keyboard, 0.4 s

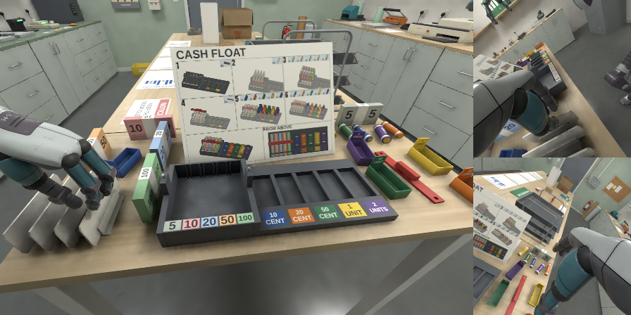R 437 9 383, 0 100 0, -12 0 99, 119, tips 21 -14 152, 30 130 154, 6 130 155. L -263 277 234, 6 100 1, -99 6 -12, 12, tips 22 -42 153, 30 -74 155, 6 -74 155. Base. Head -7 39. Camera 368, 0 62 78, 100 0 0

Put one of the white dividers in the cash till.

L> f4
